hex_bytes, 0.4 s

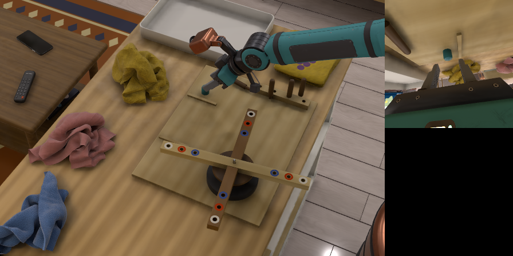R 77 1281 1297, -55 79 27, -43 0 -90, 47. Camera 1348, 1 76 65, 100 -2 0

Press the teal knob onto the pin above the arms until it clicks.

81A7FD85F80080080092B
